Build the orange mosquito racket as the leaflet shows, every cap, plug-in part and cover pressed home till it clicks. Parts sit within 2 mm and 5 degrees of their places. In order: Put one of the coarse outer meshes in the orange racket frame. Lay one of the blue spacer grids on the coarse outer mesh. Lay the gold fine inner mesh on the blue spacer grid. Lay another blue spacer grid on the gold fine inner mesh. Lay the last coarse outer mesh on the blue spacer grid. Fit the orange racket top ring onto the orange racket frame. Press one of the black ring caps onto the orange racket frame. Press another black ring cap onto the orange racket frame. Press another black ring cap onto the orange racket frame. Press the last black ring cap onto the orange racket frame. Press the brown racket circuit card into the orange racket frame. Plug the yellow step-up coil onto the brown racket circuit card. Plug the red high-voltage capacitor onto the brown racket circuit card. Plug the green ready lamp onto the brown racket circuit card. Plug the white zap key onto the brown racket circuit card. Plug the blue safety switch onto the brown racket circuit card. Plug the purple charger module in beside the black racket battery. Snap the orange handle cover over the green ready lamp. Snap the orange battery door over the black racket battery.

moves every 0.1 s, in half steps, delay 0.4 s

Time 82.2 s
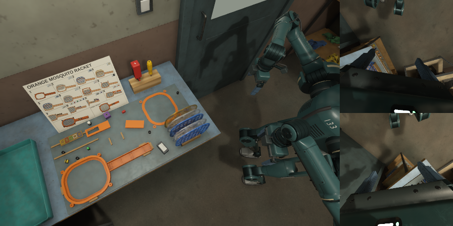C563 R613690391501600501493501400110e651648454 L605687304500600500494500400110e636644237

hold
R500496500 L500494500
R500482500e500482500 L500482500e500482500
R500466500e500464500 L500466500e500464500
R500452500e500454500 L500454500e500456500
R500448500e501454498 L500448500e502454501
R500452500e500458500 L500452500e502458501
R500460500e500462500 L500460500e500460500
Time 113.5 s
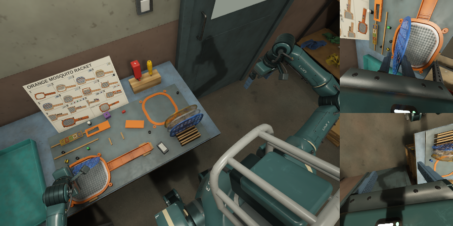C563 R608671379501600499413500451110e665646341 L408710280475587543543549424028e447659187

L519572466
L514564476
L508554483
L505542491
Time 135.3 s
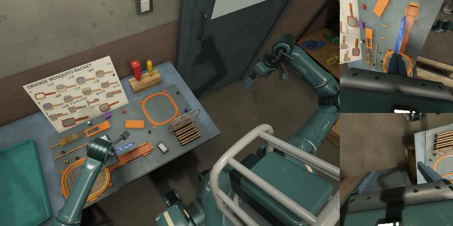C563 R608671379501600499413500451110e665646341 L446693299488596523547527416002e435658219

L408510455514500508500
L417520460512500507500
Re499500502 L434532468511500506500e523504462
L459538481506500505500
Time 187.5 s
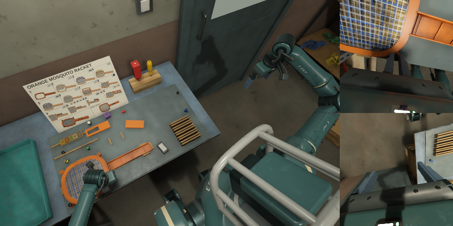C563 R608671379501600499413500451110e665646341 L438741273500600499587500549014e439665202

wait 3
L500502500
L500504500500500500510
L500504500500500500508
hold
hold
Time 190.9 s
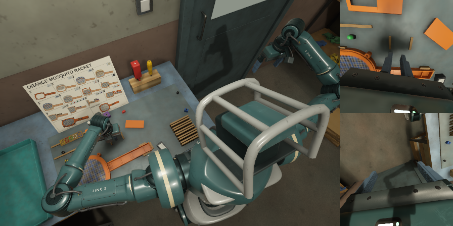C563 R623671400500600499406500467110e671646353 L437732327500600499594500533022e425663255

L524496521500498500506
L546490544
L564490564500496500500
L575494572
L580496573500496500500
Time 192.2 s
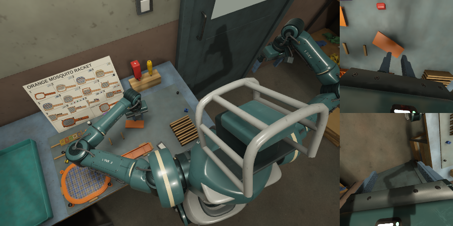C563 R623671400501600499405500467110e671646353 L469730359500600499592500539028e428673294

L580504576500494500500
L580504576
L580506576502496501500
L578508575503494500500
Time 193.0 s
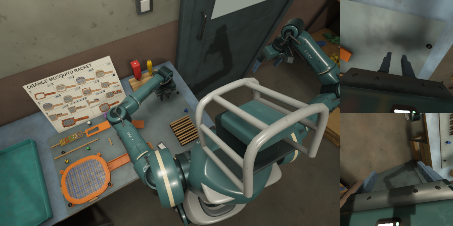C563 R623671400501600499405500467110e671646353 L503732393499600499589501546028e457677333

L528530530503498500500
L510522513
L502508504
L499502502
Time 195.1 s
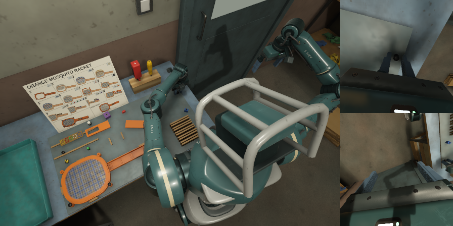C563 R623671400500600499405500467110e671646353 L521746411500600499587500549024e489681345

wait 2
L500476500
L497452498
L484436485
L468432470
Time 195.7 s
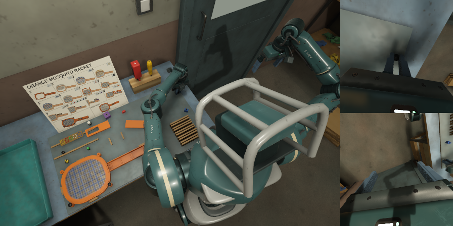C563 R623671400500600499405500467110e671646353 L521746411500600499587500549014e490681345

L446452449
L431480435
L423496429
L425502428
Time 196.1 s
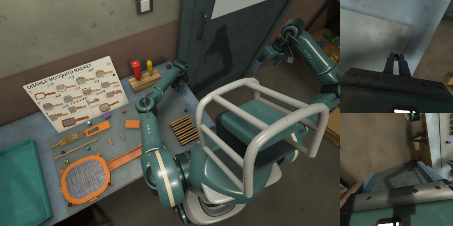C563 R623671400500600499405500467110e671646353 L519736409500600500587500549014e484677345

L425504428
L422504428
L422502428
L425502428
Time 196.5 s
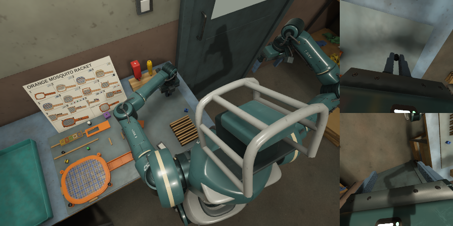C563 R623671400500600499405500467110e671646353 L504731395500600500587500549014e463676337

L425502428
L423502429
L423502429
L425502430
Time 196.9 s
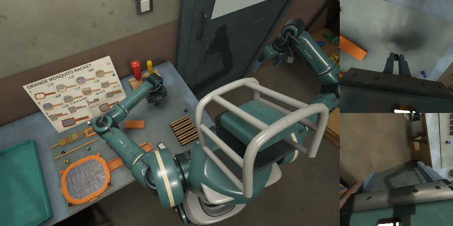C563 R623671400500600499405500467110e671646353 L488731379500600500587500549014e445677322

L423502429499500502500
L423502429
L425502430
L423500429
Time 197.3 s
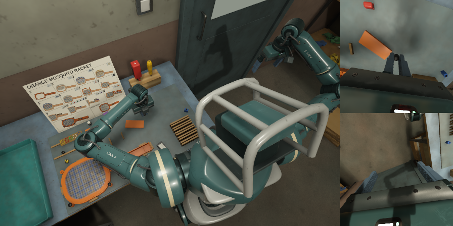C563 R623671400500600499405500467110e671646353 L472732363500600500587500549014e432676303

L425500430
L423500429
L425502430
L425502430
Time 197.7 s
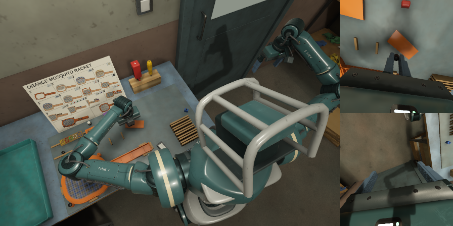C563 R623671400500600499405500467110e671646353 L455732347500600499587501549014e425672282

L425502430
L425502430
L427502432
L433506437
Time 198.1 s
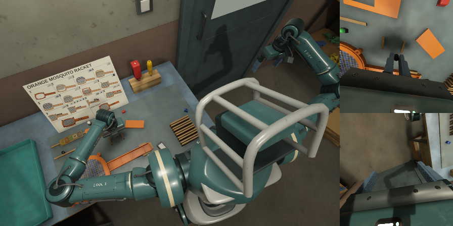C563 R623671400500600499405500467110e671646353 L439732331500600499587501549014e424666261

L452518457
L471528475
L489522489
hold
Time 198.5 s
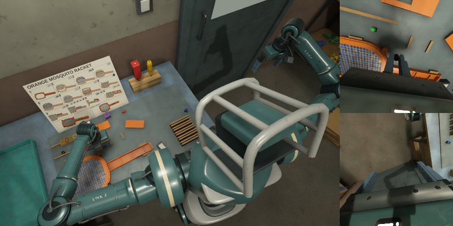C563 R623671400500600499405500467110e671646353 L423732315500600499587501549014e428659245

L500500500
hold
hold
hold
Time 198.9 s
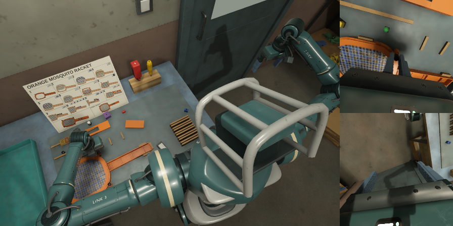C563 R623671400500600499405500467110e671646353 L418737310500600499587501549014e430657241

hold
L500506500
L500512500
L500512500
L500510500
L500514500
L499516502
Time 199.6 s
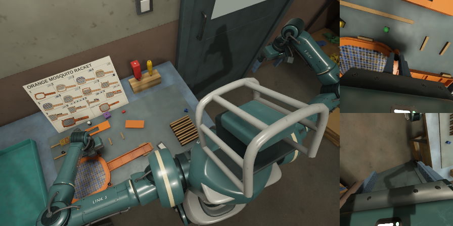C563 R623671400500600499405500467110e671646353 L418737310500600499587501549014e429657241

L499518502
L500520500
L500526500
L500532500
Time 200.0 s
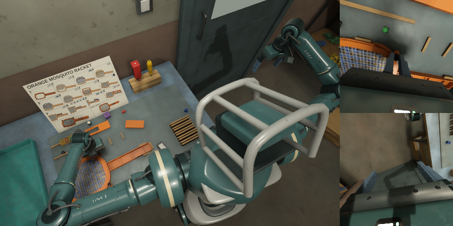C563 R623671400500600499405500467110e671646353 L418740310500600499587501549014e429657242

hold
hold
hold
hold
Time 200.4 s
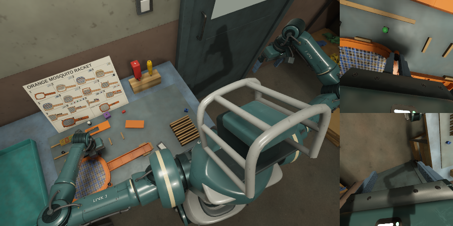C563 R623671400500600499406500467110e671646353 L418741309499600499587501549014e429657242

hold
L499520502
L499510502
L499502502
L499496502
L499494502
hold
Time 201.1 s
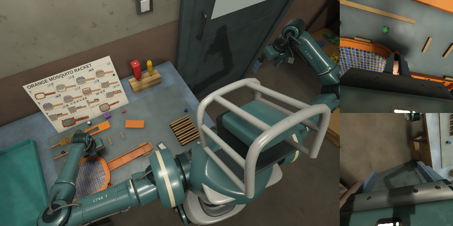C563 R623671400500600499405500467110e671646353 L418741309499600499587501549014e429658242

hold
hold
hold
hold
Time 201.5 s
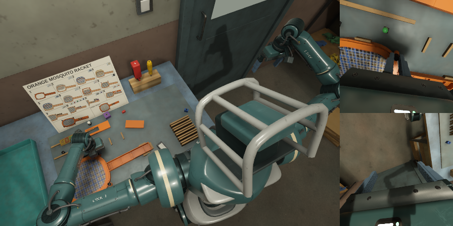C563 R623671400500600499405500467110e671646353 L418740310500600499587501549014e429657242

hold
L500502500
L500504500500500500510
L500504500500500500508
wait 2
L500500500
hold
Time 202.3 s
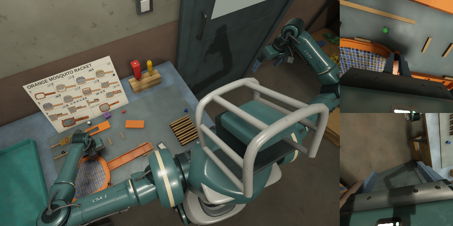C563 R623671400500600499405500467110e671646353 L418740310500600499587501549019e429657242

hold
L500474500
L493452499500500500506e504500485
L460454502
L425470507
L403486510
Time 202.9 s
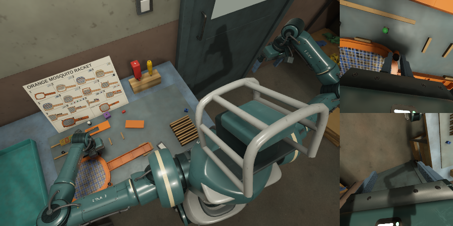C563 R623671400500600499405500467110e671646353 L418740310500600499587501549022e429657242

L394494511
L390500510
L391504508
L396510509
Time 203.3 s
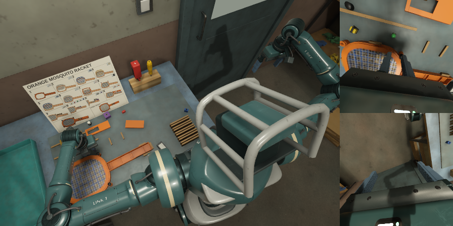C563 R623671400500600499405500467110e671646353 L409732310500600499587501549028e429658241

L404516508
L431526507
L459532503
L482522501
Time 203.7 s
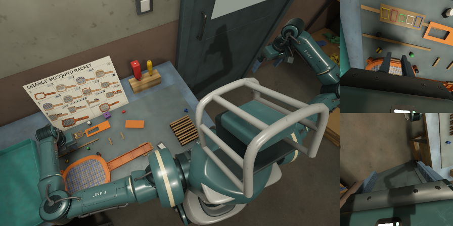C563 R623671400500600499405500467110e671646353 L386731312501600499587500549028e426662251

L496508499
hold
hold
hold
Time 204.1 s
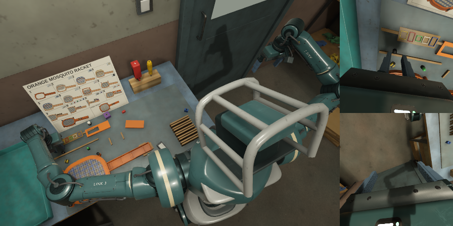C563 R623671400500600499405500467110e671646353 L370736312501600499587500549028e424667263

L500518500
L500532500500502503500
L500534500
L500526500
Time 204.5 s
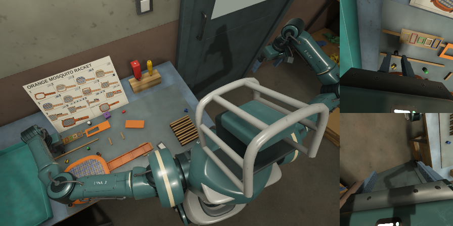C563 R623671400500600499405500467110e671646353 L370737312500600499587500549028e424667263

L500522500
L500518500
L500510500
hold
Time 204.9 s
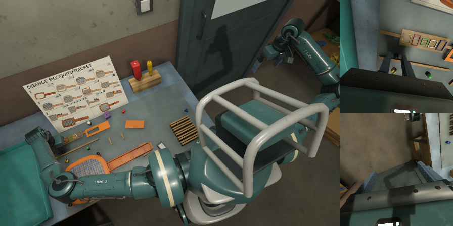C563 R623671400500600499405500467110e671646353 L370743312499600499588501548028e424669264

hold
L500500500500500500472
hold
hold
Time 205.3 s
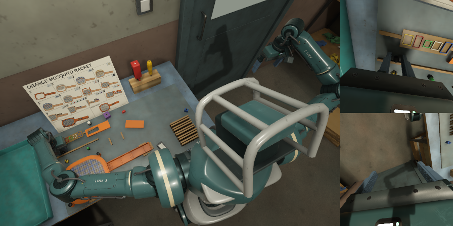C563 R623671400500600499405500467110e671646353 L370746312499600499587501548028e424670265

hold
hold
hold
hold
hold
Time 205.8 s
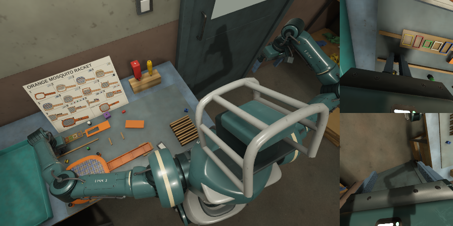C563 R623671400500600499405500467110e671646353 L370746312499600499587501548015e424670265

L500478500
L501454498
L503436490500508500500
L505434478500520500500
L509456469498528499500
L511480463498532499500
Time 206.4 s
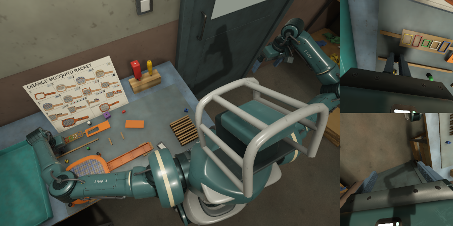C563 R623671400501600499405500467110e671646353 L370743312499600499587501548014e424669265

L511496463500534500500
L510500462500534500500
L511502460500534500500
L511504463501534498500
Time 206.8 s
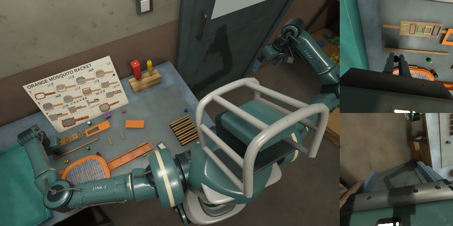C563 R623671400500600499405500467110e671646353 L372732307499600499594502534014e425664257

L513504462500536497500
L510504462498534499500
L510506462500532500500
L510510465500530500500e510492472
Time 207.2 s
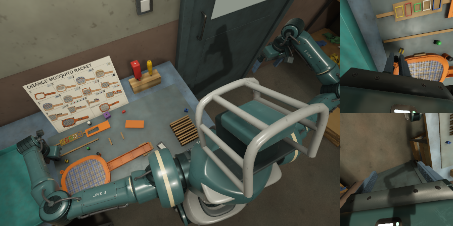C563 R623671400500600499405500467110e671646353 L374731299498600499600502508014e427661249

L507520475500524500500e506500482
L504526485500516500500
L502518491
hold
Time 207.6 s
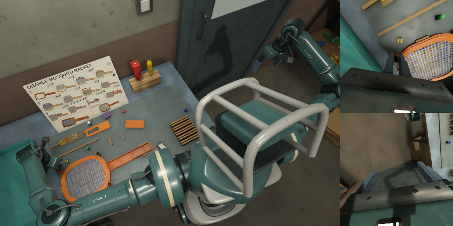C563 R623671400500600499405500467110e671646353 L377733290499600499598501483014e429657242

L500500500500500500500
hold
hold
hold
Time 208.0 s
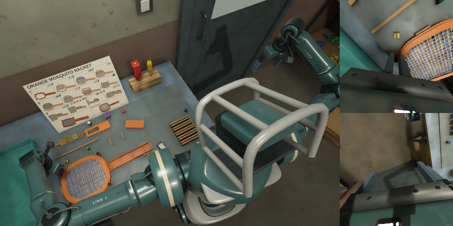C563 R623671400500600499405500467110e671646353 L378737287499600499596501473014e430657240

hold
L500506500
L502512501
L502516501
L500516500
L500520500
L500522500
L500524500
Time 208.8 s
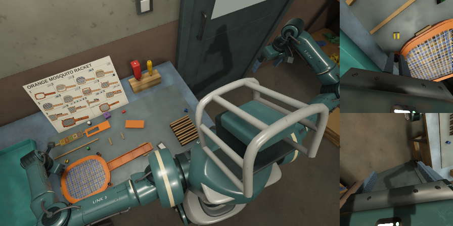C563 R623671400500600499405500467110e671646353 L378738288499600499596501473014e430657240

L500530500
L500530500
hold
hold
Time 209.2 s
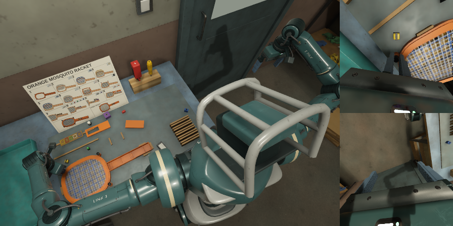C563 R623671400500600499405500467110e671646353 L378740287498600500596501473014e429658241

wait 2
L500520500
L500510500
L499502502
L499496502
L499494502
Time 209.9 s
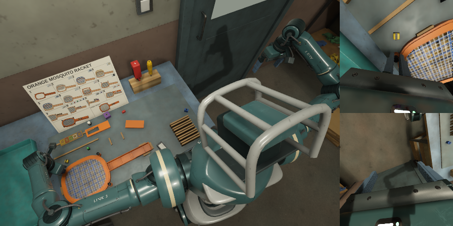C563 R624672400500600499405500467110e671646353 L378741287498600500596502473014e429658241

L499494502500500500500
hold
hold
hold
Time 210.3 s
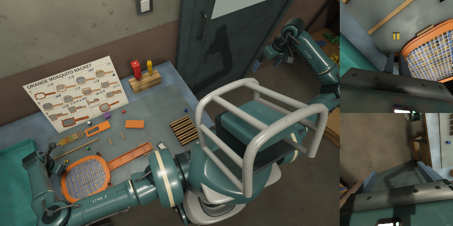C563 R623671400501600499405500467110e671646353 L378740287499600499596500473014e429658241

hold
hold
L500500500
L500502500500500500510
L499502502500500500508
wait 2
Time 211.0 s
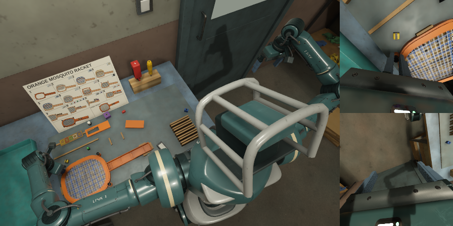C563 R623671400500600499405500467110e671646353 L378740287499600499596500473014e429658241

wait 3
L502476501
L501452506500504500503
L500448528500514500500
L499458553500526500500
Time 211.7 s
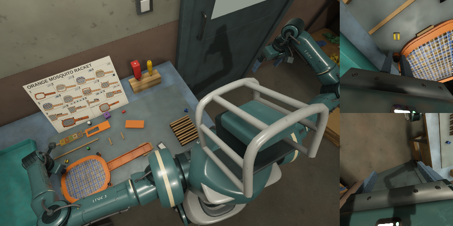C563 R623671400500600499405500467110e671646353 L378740287499600499596500473022e429658241

L498474570498536499500
L499490573498538499500
L500498577500538500500
L499500576500538500500
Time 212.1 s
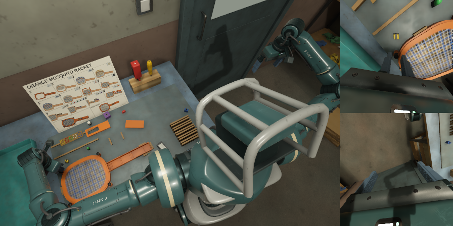C563 R623671400500600499405500467110e671646353 L378732290499600499595500468025e430657241

L499502576500538500500
L500506577500538500500
L500510574502538501500e493510566
L498514567502534501500e499510563
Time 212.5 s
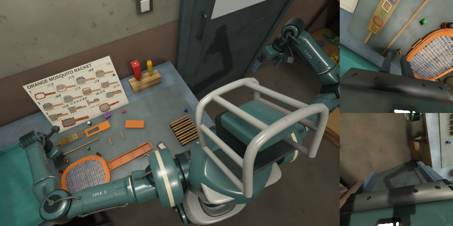C563 R623671400501600499405500467110e671646353 L377729306500600499582499443025e426662251

L497522552502526501500
L501532531499516502500
L500522516499508502500
hold
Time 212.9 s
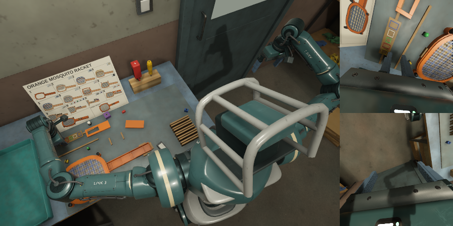C563 R623671400500600499405500467110e671646353 L377731322500600499563499422025e424666266

hold
hold
hold
L498520499501500498500
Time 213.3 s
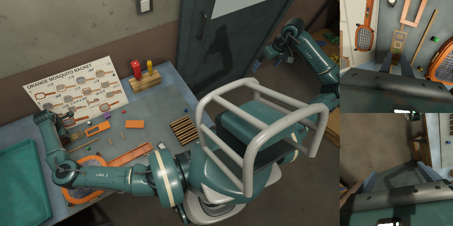C563 R623671400501600499405500467110e671646353 L376735331500600499551499414025e424669275

L497540500
L499542502
L500532500
L500518500
hold
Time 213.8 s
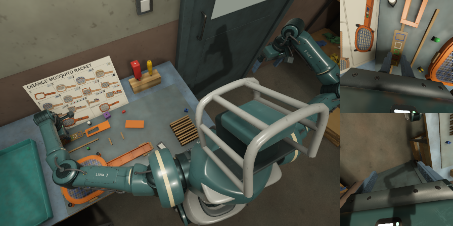C563 R623671400500600499405500467110e671646353 L376737331500600499551500414025e424670275

hold
L501500498500500500475
hold
L500500500
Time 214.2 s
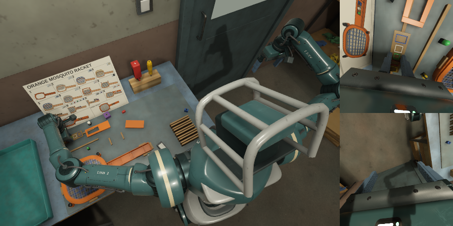C563 R623671400500600499405500467110e671646353 L376744331500600499551499414025e424672277

hold
hold
hold
L501476498
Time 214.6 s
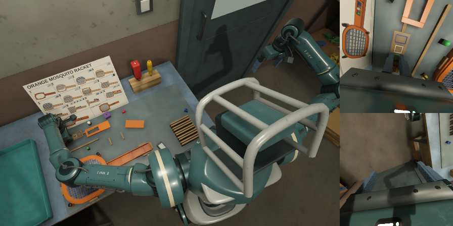C563 R623671400500600499405500467110e671646353 L376744331500600499551499414016e424672277

L507454498
L527442488
L551444477
L572466467
